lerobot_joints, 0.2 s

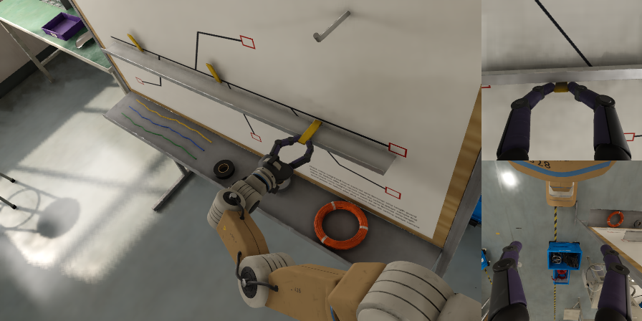R joints 158 -17 -131 40 15 113 155, 284 19 798, 0 0 -100, 0 100 0, 126, tips 0 -74 146, 0 74 147. L joints -16 48 57 54 -61 25 -74, 351 706 375, 98 -1 -17, 1 100 1, 19, tips 0 17 146, 0 -18 147. Torso joints 766. Camera -129 253 1177, 34 54 -77, 62 -74 -25
{"right_j1.pos": 158.1, "right_j2.pos": -17.4, "right_j3.pos": -130.5, "right_j4.pos": 40.3, "right_j5.pos": 15.1, "right_j6.pos": 113.3, "right_j7.pos": 155.3, "right_grip.pos": 100, "right_thumb_x.pos": 0.0, "right_thumb_y.pos": -74.4, "right_thumb_z.pos": 146.1, "right_index_x.pos": 0.0, "right_index_y.pos": 73.6, "right_index_z.pos": 146.7, "left_j1.pos": -16.4, "left_j2.pos": 47.7, "left_j3.pos": 56.9, "left_j4.pos": 54.1, "left_j5.pos": -60.5, "left_j6.pos": 25.0, "left_j7.pos": -73.5, "left_grip.pos": 15, "left_thumb_x.pos": 0.0, "left_thumb_y.pos": 17.3, "left_thumb_z.pos": 146.1, "left_index_x.pos": 0.0, "left_index_y.pos": -18.4, "left_index_z.pos": 146.8, "t1.pos": 765.8}

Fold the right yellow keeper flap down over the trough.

{"right_j1.pos": 157.9, "right_j2.pos": -17.6, "right_j3.pos": -130.5, "right_j4.pos": 39.9, "right_j5.pos": 15.0, "right_j6.pos": 113.5, "right_j7.pos": 155.3, "right_grip.pos": 100, "right_thumb_x.pos": 0.0, "right_thumb_y.pos": -74.4, "right_thumb_z.pos": 146.1, "right_index_x.pos": 0.0, "right_index_y.pos": 73.6, "right_index_z.pos": 146.7, "left_j1.pos": -16.4, "left_j2.pos": 47.8, "left_j3.pos": 56.7, "left_j4.pos": 53.8, "left_j5.pos": -60.5, "left_j6.pos": 24.9, "left_j7.pos": -73.5, "left_grip.pos": 3, "left_thumb_x.pos": 0.0, "left_thumb_y.pos": 9.4, "left_thumb_z.pos": 142.9, "left_index_x.pos": 0.0, "left_index_y.pos": -8.4, "left_index_z.pos": 142.8, "t1.pos": 765.7}
